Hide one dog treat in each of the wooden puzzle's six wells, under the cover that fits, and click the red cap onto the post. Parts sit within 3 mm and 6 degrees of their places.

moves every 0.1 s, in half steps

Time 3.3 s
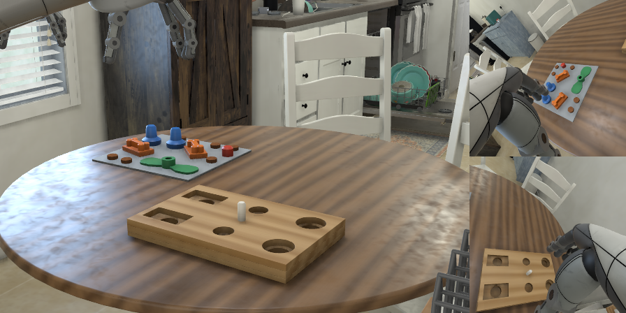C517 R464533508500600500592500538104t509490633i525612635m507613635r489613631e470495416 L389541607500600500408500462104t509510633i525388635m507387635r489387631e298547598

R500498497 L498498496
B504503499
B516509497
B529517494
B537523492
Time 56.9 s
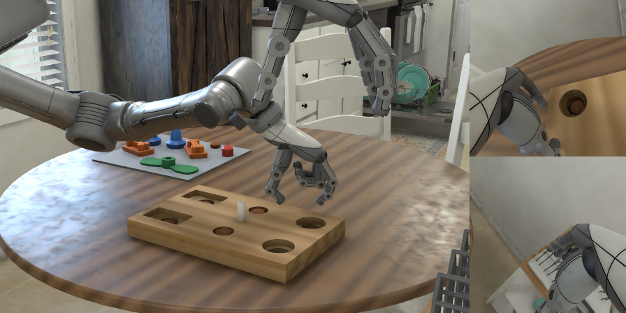C517 R520533420499600500599501484104t509490633i525612635m507613635r489613631e453501349 L527601523500600500401500513035t513485627i516414627m507453579r489457570e427576568

L467492600r500500501
L468494599t500500499
L468494599
L467494600e460490560
L466496602
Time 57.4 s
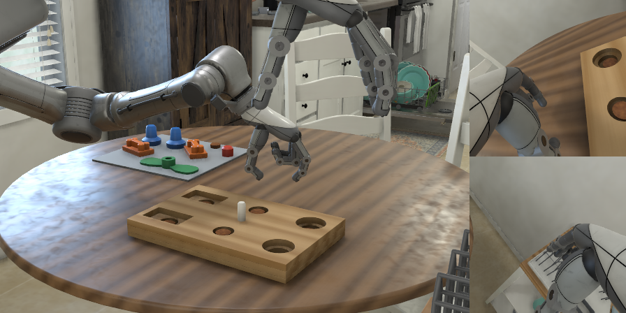C517 R520533419499600500599501484104t509490633i525612635m507613635r489613631e453501349 L518600550500600500401500513035t514485625i516414627m507453580r489457571e415576585

L467498600
L467498600
L469498602
L467498600
L467498600
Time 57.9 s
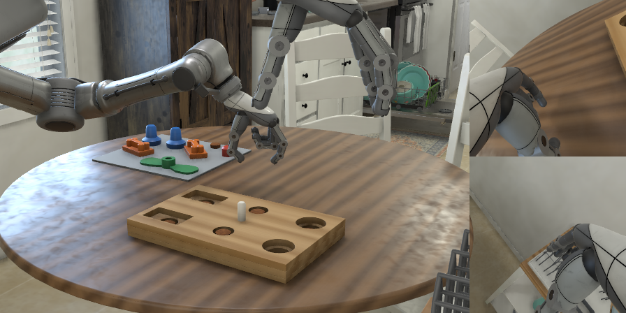C517 R520533420499600500599501484104t509490633i525612635m507613635r489613631e453501349 L510599577500600500401500513035t514485625i516414627m507453580r489457571e402574599

L467500600
L468498599
L468498599
L467500600
L467500600
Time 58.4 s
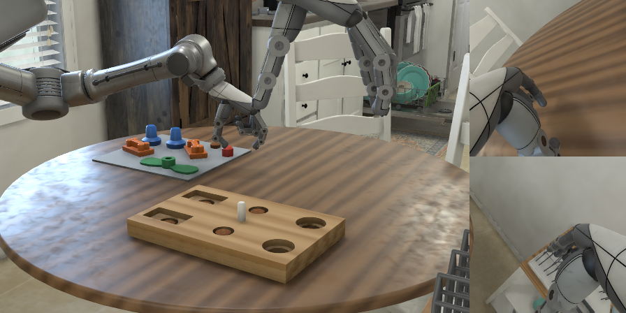C517 R520533420499600500599501484104t509490633i525612635m507613635r489613631e453501349 L501600605500600500401500513035t514485625i516414627m507453580r489457571e391569608

L467502600
L467502600
L468504599
L468504599
L469506594
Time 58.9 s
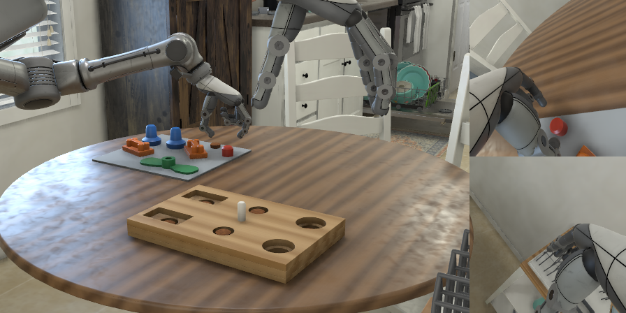C517 R520533420499600500599501484104t509490633i525612635m507613635r489613631e453501349 L494601629500600499401500513035t514485625i516414627m507453580r489457571e386564613

L472508584
L475512566
L484516541
L493516520
L496510505
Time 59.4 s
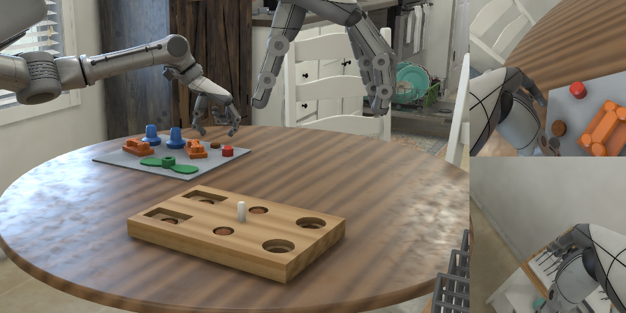C517 R520533420499600500599500484104t509490633i525612635m507613635r489613631e453501349 L488605648500600499401500513035t514485625i516414627m507453580r489457571e386562613

L497502500
hold
hold
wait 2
L500496497
hold
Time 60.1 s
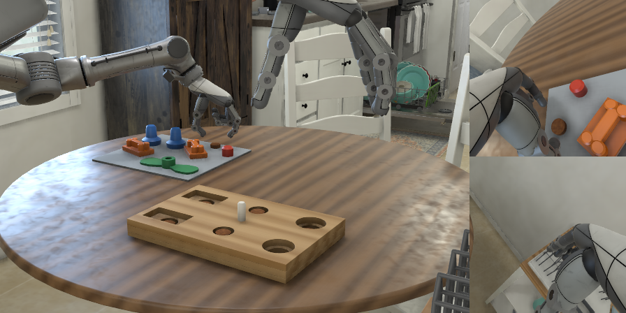C517 R520533420499600500599501484104t509490633i525612635m507613635r489613631e453501349 L488605648500600500401500513035t514485625i516414627m507453580r489457571e386562613

L498498496
hold
hold
hold
L498512499t501497497i500503496
L498526499t501493497i500507497
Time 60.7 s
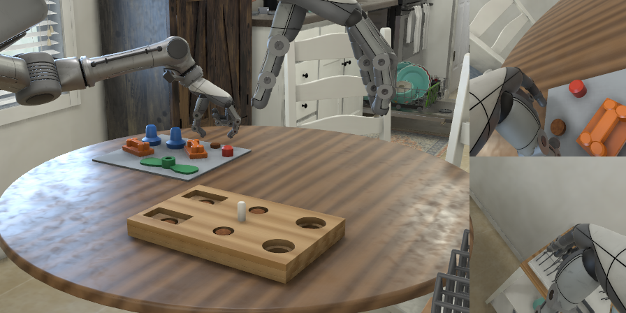C517 R520533420499600500599501484104t509490633i525612635m507613635r489613631e453501349 L488606647500600500401500513033t514484625i516415626m507453580r489457571e386563613

L498530499t502491498i501509498
L498524499t501491499i501510499
L497516498i501510500
L497508498i501510500
L498502499t501496500i501505500
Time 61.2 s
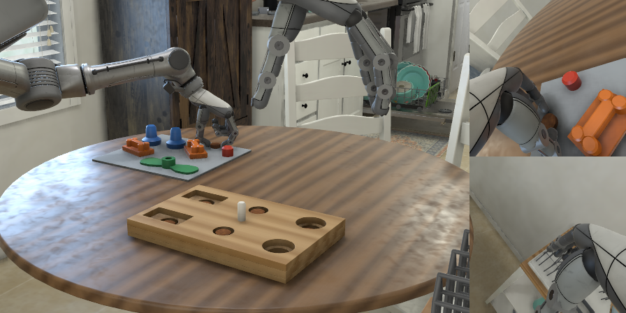C517 R520533420499600500599501484104t509490633i525612635m507613635r489613631e453501349 L488613647500600500401500513015t516473622i518431624m507453580r489457571e386565612

Lt501493500i501505500
Lt500500499i500501500
Lt500499499i501504498m500500499r500500499
L498498499t500496499i501507497m500500496r500500497
L498482496t500494499i501507497
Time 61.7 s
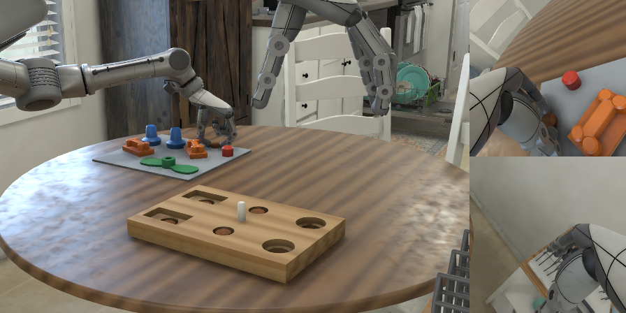C517 R520533420499600500599501484104t509490633i525612635m507613635r489613631e453501349 L488613647500600500401500513012t516472622i519434623m507453578r489456570e386565612

L499462492t500493499m500500497r500500497
L500448473t501493498m500500497r500500497
L506446449t501493498m500500497r500500497e491488508
L511452426t501493498i501506498m500500497r500500497e491494506
L514460408500500500500t501493498m500500497r500499497
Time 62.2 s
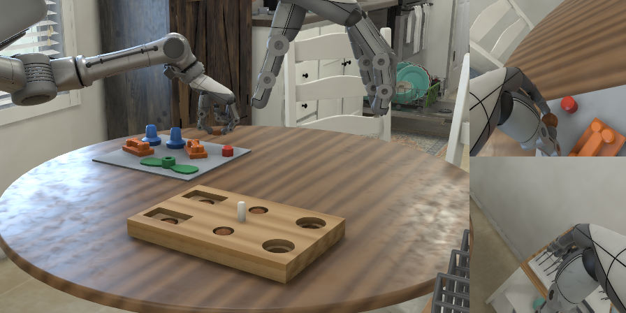C517 R520533420499600500599501484104t509490633i525612635m507613635r489613631e453501349 L490601637500600500401500513011t516471622i519435623m507453573r489456565e383563614

L515470401
L516476399t501493499m500500497r500499497
L517482398
L518486396t501493499m500499497r500499498
L517488395
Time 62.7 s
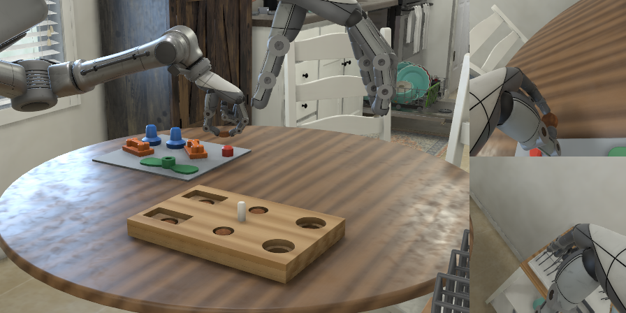C517 R520533420499600500599501484104t509490633i525612635m507613635r489613631e453501349 L495595609500600501401500512011t516471622i519434623m507452569r489455561e385567612

L515490396
L515492396
L517494395
L515496396
L515496396
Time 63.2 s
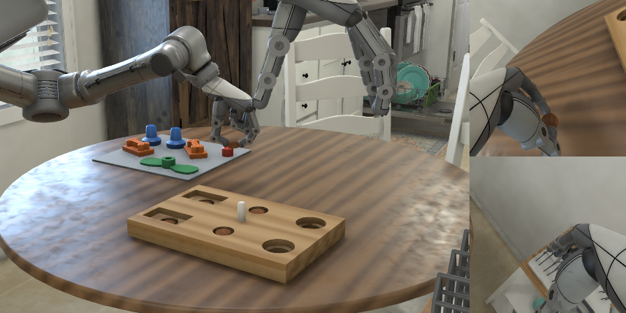C517 R520533420499600500599501484104t509490633i525612635m507613635r489613631e453501349 L499594581500600500401500512011t516471622i519434623m507452568r489454561e394572605

L517496398
L517500398
L515498396
L515498396
L514500398
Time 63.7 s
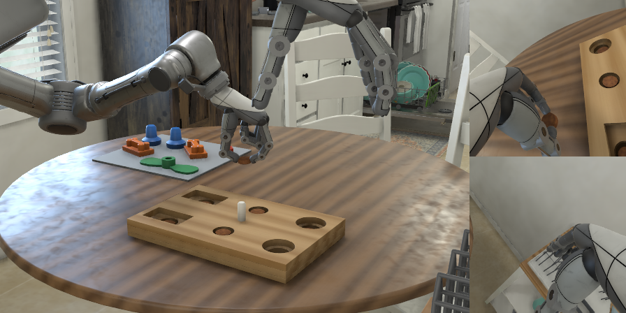C517 R520533420499600500599501484104t509490633i525612635m507613635r489613631e453501349 L505594552500600500401500512011t516471622i519434623m507452568r489454561e407576594

L515500396
L516500399
L516500399
L514502398
L515502396
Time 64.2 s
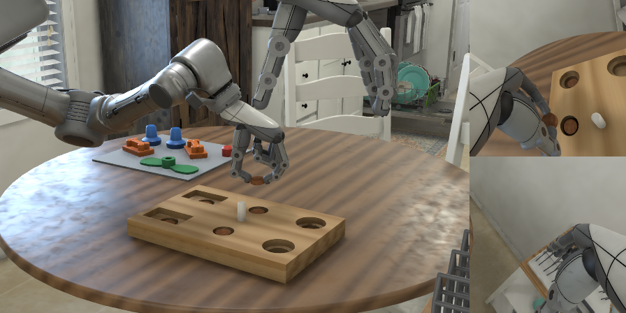C517 R520533420499600500599501484104t509490633i525612635m507613635r489613631e453501349 L509594527499600500401499513011t516471622i519434623m507452568r489454561e420578578

L514504398
L514506398e541494433
L516510399
L516510402
L512514414
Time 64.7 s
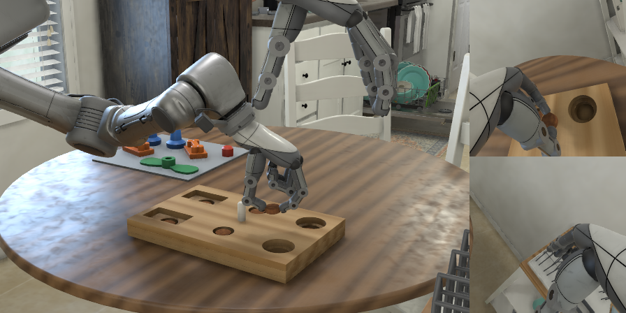C517 R520533420499600500599501484104t509490633i525612635m507613635r489613631e453501349 L515597496499600500401499513011t516471622i519434623m507452568r489454561e431577558

L508518433
L503522460
L500522483
hold
hold
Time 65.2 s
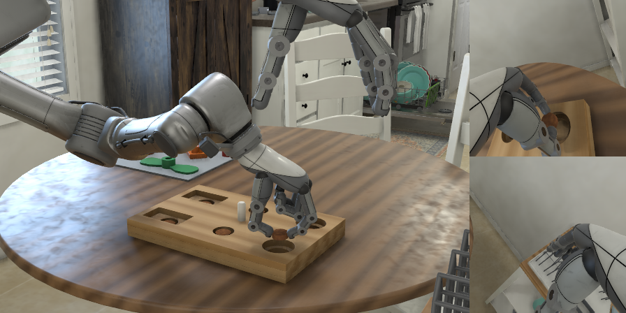C517 R520533420499600500599501484104t509490633i525612635m507613635r489613631e453501349 L517602486500600500401500513011t516471622i519434623m507452568r489454561e433578550

hold
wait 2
L498500503
hold
L498498503
hold
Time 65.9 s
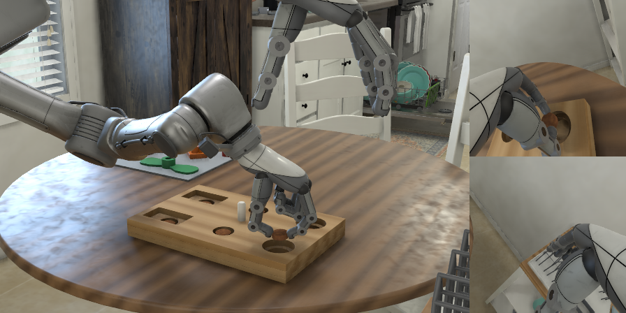C517 R520533420499600500599501484104t509490633i525612635m507613635r489613631e453501349 L517602486500600500401500513011t516471622i519434623m507452568r489454561e433579551

hold
L494506501
L492514501
L492516501
L494512501
L497506500
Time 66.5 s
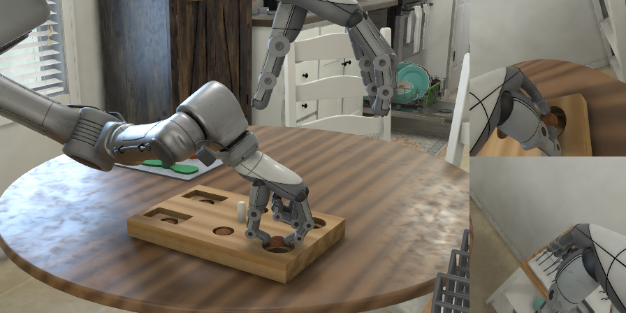C517 R520533420499600500599501484104t509490633i525612635m507613635r489613631e453501349 L515606486500600500401500513011t516471622i519434623m507452568r489454561e431581551

hold
hold
Lt501493498i500505499r500499500
Lt501495498i500504499
L496498502t500498499i500502499
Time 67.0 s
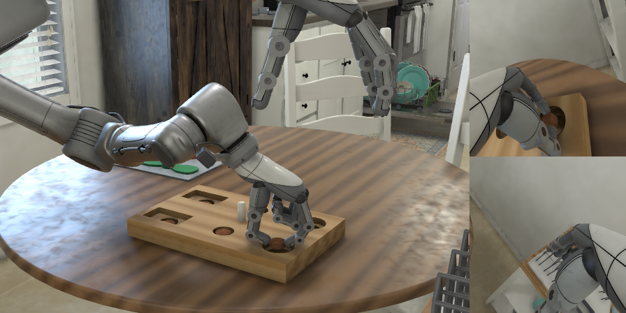C517 R520533420499600500599501484104t509490633i525612635m507613635r489613631e453501349 L516606486500600500401500513011t516470622i518434624m507452568r489454560e431581551

L496500502t500501500i501500499r500501500
hold
Lt500501501i500499500
L499498502t500501500
L499494502t499503500i499497500
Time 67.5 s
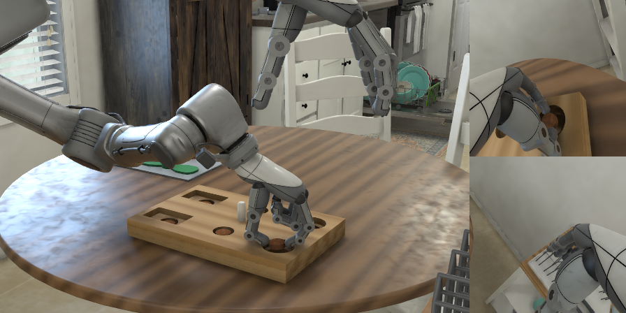C517 R520533420499600500599501484104t509490633i525612635m507613635r489613631e453501349 L515606486500600500401500513014t516473622i518432624m507452568r489455560e431581551

L497480500t499507500i499492500m500501504r500501503
L497464500t499505500i499492500m500502507r500501506
L497446500t500501500m500502508r500501506
L497436500t500498500m500500507r500501506e520464503
L499448502m500499505r500501505e520462507
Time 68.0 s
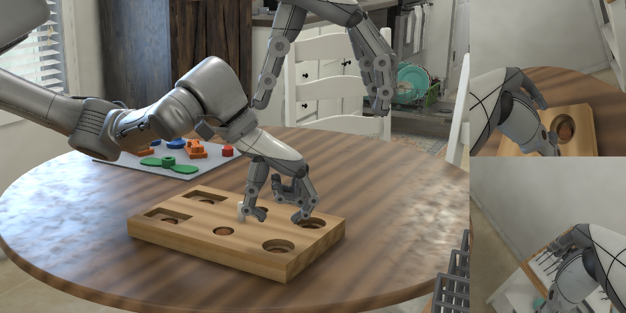C517 R520533419499600500599501484104t509490633i525612635m507613635r489613631e453501349 L515594486500600500401500513021t515477622i517424624m507454578r489456569e434576551

L499466502e514468508
L497482500t500499500
hold
Lm500500501
hold
Li500499500
Lt501491502i499488503m499500506r500500502
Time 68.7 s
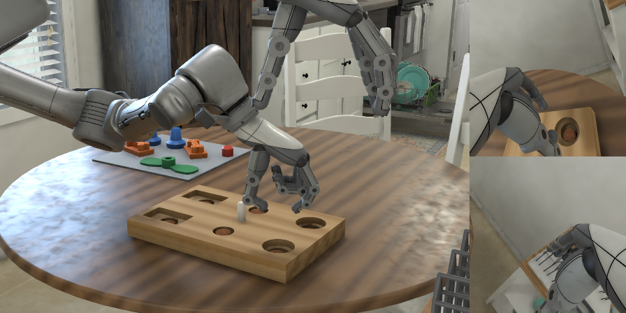C517 R520533420499600500599501484104t509490633i525612635m507613635r489613631e453501349 L516592486500600500401500513021t515475623i517423624m507453581r489457571e436572553

Lt505467503i501463504m498489534r500501517
Lt510441493i505442494m497442554r497473551
Lt512437481i508444483m498395529r493418550
Lt510455477i509467483m500398490r493396516
Li507488490r495418480
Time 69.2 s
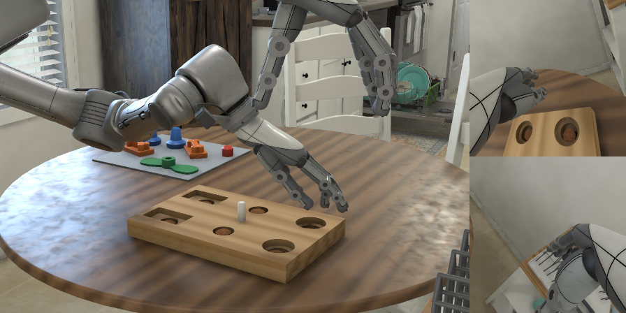C517 R520533420499600500599501484104t509490633i525612635m507613635r489613631e453501349 L516592486500600500401500513038t529402608i526352612m504343619r482364622e436572553

Li504493493m501488491r499473485
Lt500502501i498506506m500509507r500496496
Lt498513501i491539525m499550523r501525514
Lt495531495i490575529m500595502r504577511
Lt494545485i495580515m502596460r507600473
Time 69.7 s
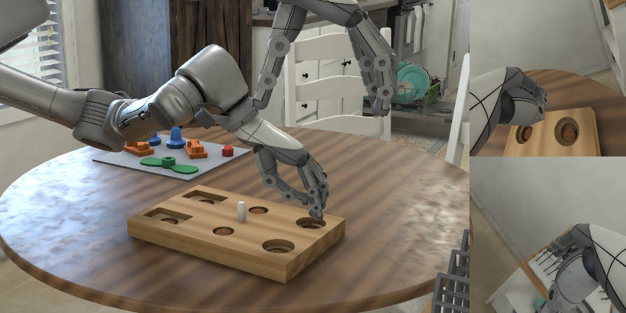C517 R520533420499600500599501484104t509490633i525612635m507613635r489613631e453501349 L515592486500600500401500513001t528411603i519390635m504397635r483386628e436572553

Lt495540484i500557500m503556450r507571446
Li501528496r503525453
Li500508498m500503492
Lt500503498i500505499m500501494r500500494
L496500502t500502499i500503500m500499495
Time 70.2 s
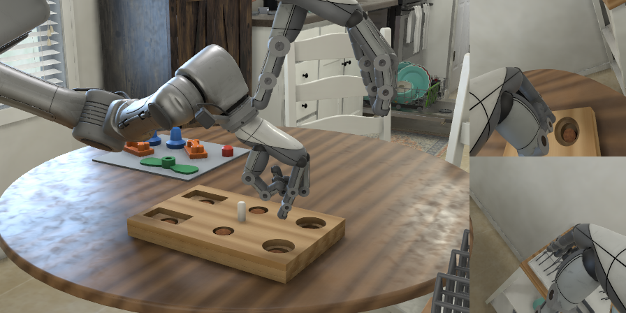C517 R520533420499600500599501484104t509490633i525612635m507613635r489613631e453501349 L515592486500600500401500513000t523451587i518446635m507453582r489457572e436572553

L492510507i501503499m500499496
L489524512m500500499
L492544511
L495556506
L496550502i499498501
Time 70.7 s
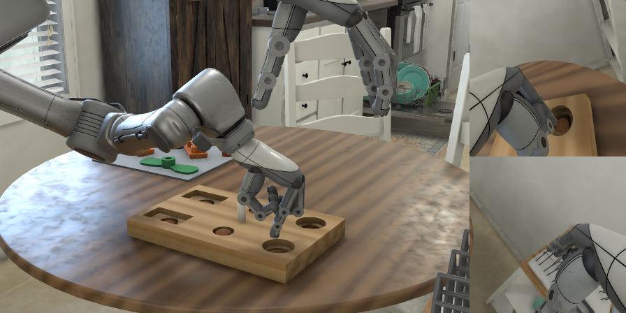C517 R520533420499600500599501484104t509490633i525612635m507613635r489613631e453501349 L514601488500600500401500513000t522453587i519451634m507453580r489457571e432577554

L497532500
L497522500
L500514500
L502506497
L506500495
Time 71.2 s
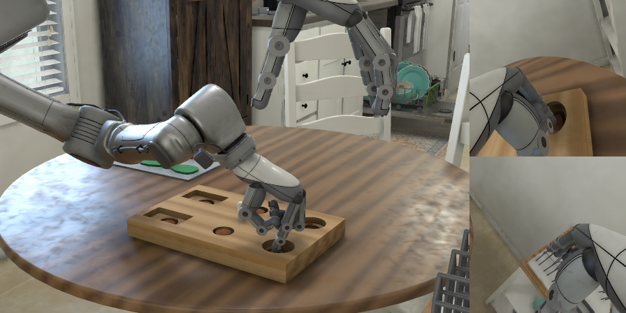C517 R520533420499600500599501484104t509490633i525612635m507613635r489613631e453501349 L515607488500600500401500513000t522452587i519449634m507453580r489457571e431580553

L504500495
L501498498
L499492502
L497480500
L497458500
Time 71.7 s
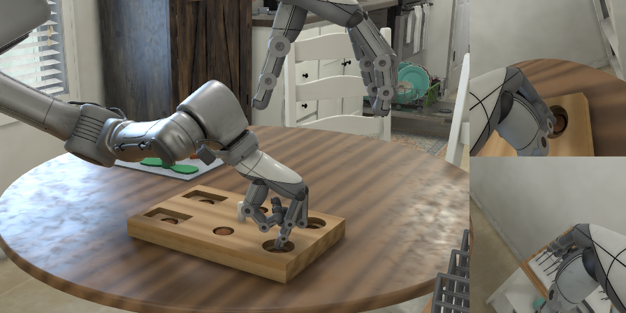C517 R520533420499600500599501484104t509490633i525612635m507613635r489613631e453501349 L515604487500600500401500513000t522452587i519449634m507453580r489457571e432579553

L497440500e519466502
L497438500
L499448502
L497472500
hold
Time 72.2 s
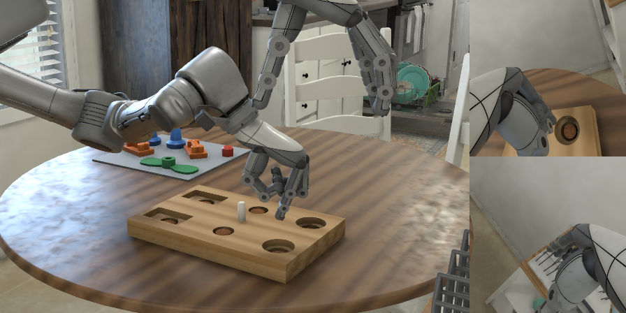C517 R520533419499600500599501484104t509490633i525612635m507613635r489613631e453501349 L515592487500600500401500513000t522452587i519449634m507453580r489457571e435572553

hold
hold
L508490516
L518484533
L530486553
L539494567
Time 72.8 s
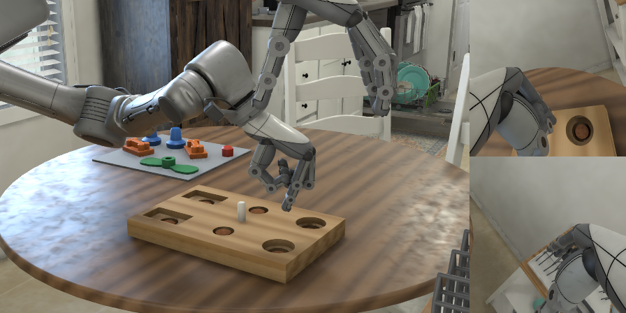C517 R520533419499600500599501484104t509490633i525612635m507613635r489613631e453501349 L518591491500600500401500513000t522452587i519449634m507453580r489457571e435570556

L545510579
L547530580
L532550557
L514560528
L503552510
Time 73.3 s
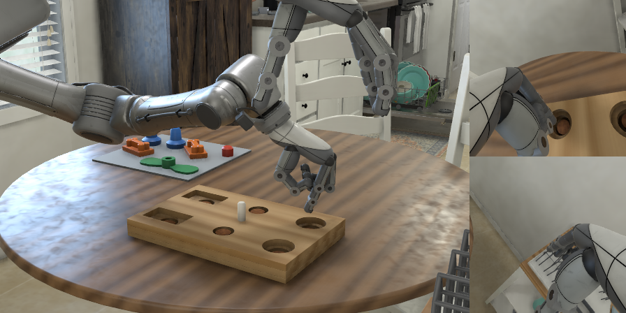C517 R520533420499600500599501484104t509490633i525612635m507613635r489613631e453501349 L529599509499600500401499513000t522452587i519449634m507453580r489457571e433571561

L499536502
L497522500
L497514500
L502506501
L505502504
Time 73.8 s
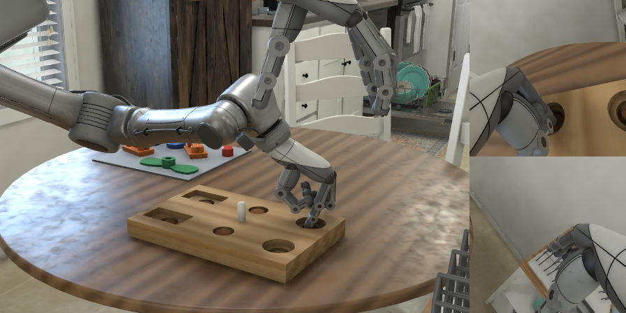C517 R520533420499600500599501484104t509490633i525612635m507613635r489613631e453501349 L530607510500600500401500513000t522452587i519449634m507453580r489457571e432574560

L505500504
L500498503
L497492500
L497480500
L497456500e512474507
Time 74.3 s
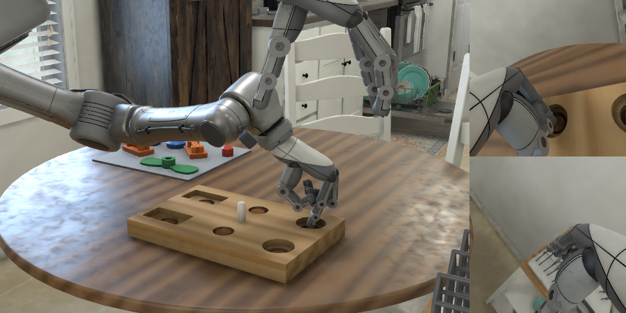C517 R520533420499600500599501484104t509490633i525612635m507613635r489613631e453501349 L531605510500600500401500513000t522452587i519449634m507453580r489457571e432573560

L496440502
L497440500
L497450500
L499470502
hold
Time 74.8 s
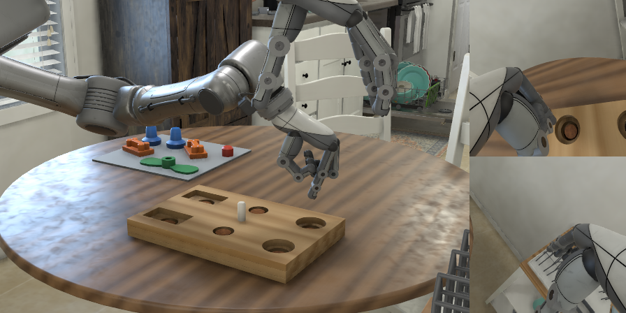C517 R520533419499600500599501484104t509490633i525612635m507613635r489613631e453501349 L531593510500600500401500513000t522452587i519449634m507453580r489457571e435567561

hold
L497496500
Li500499500
Lt499499509i499491503
Lt496507530i497471505
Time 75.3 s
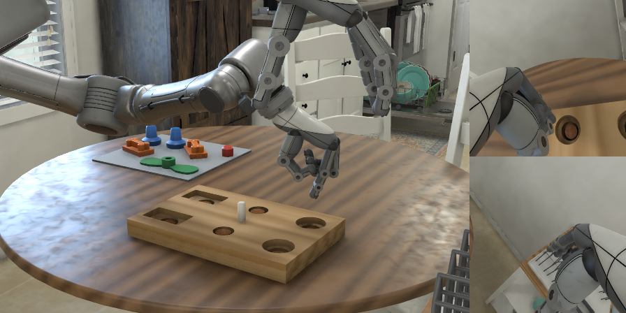C517 R520533420499600500599501484104t509490633i525612635m507613635r489613631e453501349 L531592510500600500401500513000t522452593i518442636m507453580r489457571e435566561

Lt491531544i498457503
Lt488550535i499453497
Lt491548515i500468495
Lt495527501
Lt498511498
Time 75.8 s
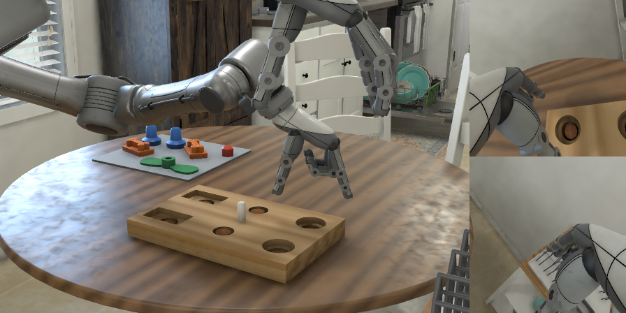C517 R520533420499600500599501484104t509490633i525612635m507613635r489613631e453501349 L531592510500600500401500513071t509508634i516388634m507453580r489457571e435566561

hold
L496498505t500499500i500502501
L491492516t501495500i500506501
L484484531500496500500t501492500i500508501
L476484552500494500500t501490500i500509500
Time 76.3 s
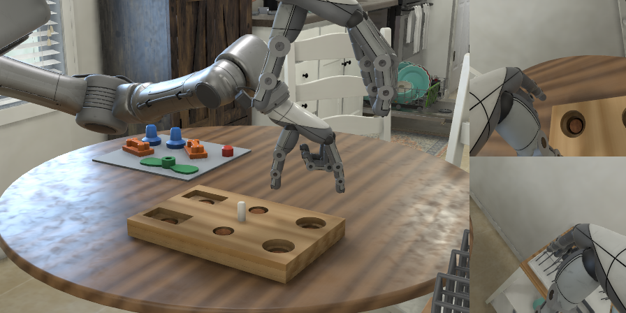C517 R520533419499600500599501484104t509490633i525612635m507613635r489613631e453501349 L529590515500600500401500511061t510502634i516396635m507453580r489457571e434567564

L467486568500494500500t501490500i500509500
L459488584500492500500t502490500i500510500
L456492595499492502500t502490500i500510500
L457494598499492502500t502489500i500510500
L455494596500492503500t502489500i500510500e452500564
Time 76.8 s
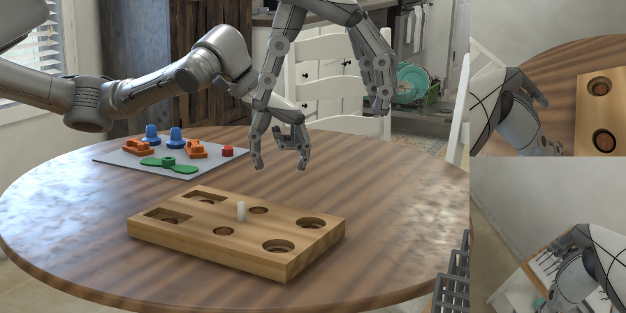C517 R520533420499600500599501484104t509490633i525612635m507613635r489613631e453501349 L518588538500600500400500504037t513486634i516412635m507453580r489457571e423570580

L455496596502492501500t502490500i500511500
L455496596500492500500t501492500i500511500
L455498596499494502500t501493501i500505500
L455498596500494503500t499503500
L455498596502492501500t500499499i501507499m500500499r500500499
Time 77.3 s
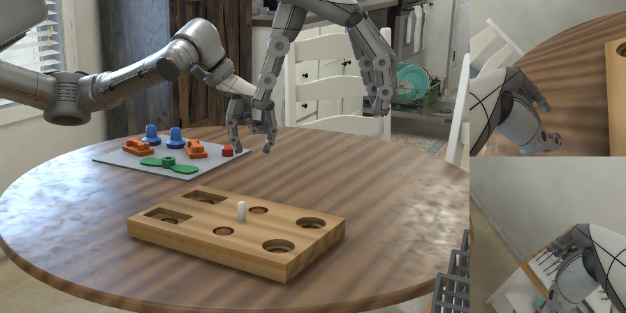C517 R520533420499600500599501484104t509490633i525612635m507613635r489613631e453501349 L508588562500600500400500498022t514476634i516422636m507453580r489457571e408570596

L455498596500492500500t500499500i500502500m500500501r500500501
L455498596500492500500t500499500i500501500m500500501r500500501
L455500596499492502500t500495499i500504499m500500499r500500499
L455500596499492502500t500498500i499500500m500500499r500500499
L455502596500492500500t500498500i500502500
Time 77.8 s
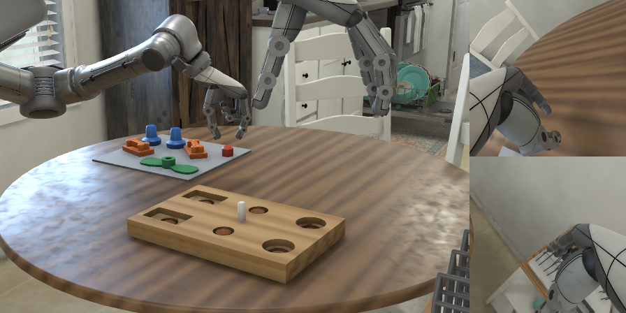C517 R520533420499600500599501484104t509490633i525612635m507613635r489613631e453501349 L494588591500600500401500489017t515474634i516427635m507453579r489457571e391569608

L455502596502492501500t500495499i500505499m500500498r500500498
L455504596502492501500t500500501i500499500m500500501r500500501e444482531
L456506595500492500500
L456508595500494500500
L456514595500494500500t500501500
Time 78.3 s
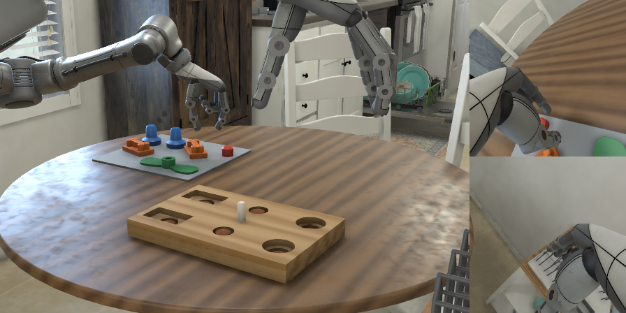C517 R520533420499600500599501484104t509490633i525612635m507613635r489613631e453501349 L483590617500600500401499483018t515474635i517426635m507453580r489457571e375566616

L456520592500492500500
L462524577500492500500
L471528558503492500500
L483528532503494500500
L492524514500496500500
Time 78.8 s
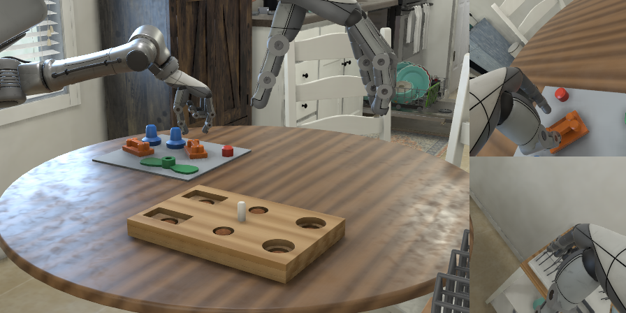C517 R520533420499600500599501484104t509490633i525612635m507613635r489613631e453501349 L475598633500600500403500477018t515474634i517426635m507453580r489457572e365566618

L498514503500496500500
hold
hold
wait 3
L500498497
hold
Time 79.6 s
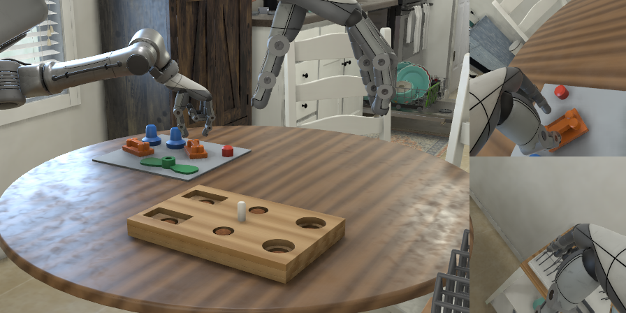C517 R520533420499600500599501484104t509490633i525612635m507613635r489613631e453501349 L475599633500600500403500475018t515474634i517426635m507453580r489457572e365567617

hold
hold
L498512499t501496500i500502500
L498526499t501494500i500504500
L498530499
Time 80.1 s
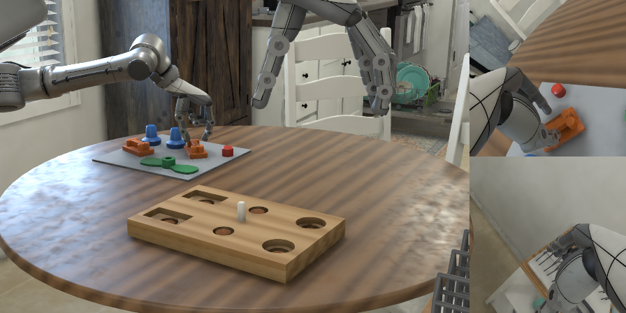C517 R520533420499600500599501484104t509490633i525612635m507613635r489613631e453501349 L475603633500600500403500475012t515469634i517428635m507453580r489457572e365568617

L497526500t501495500i500504500
L497518500t501496500i500504500
L498508499t501496500i500504500
L498502499t501496500i500504500
Lt501496500i500505500
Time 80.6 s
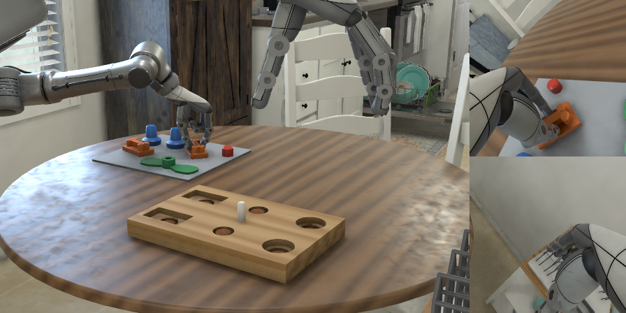C517 R520533420499600500599501484104t509490633i525612635m507613635r489613631e453501349 L475606633500600500403500475004t516463634i517434635m507453580r489457572e364570616

Lt501496500i500505500
Lt500501500i501505500
Lt501495498i501505498m500500499r500500499
Lt501489496i501509496m500500497r500500497
Lt502483495i502512495m500500496
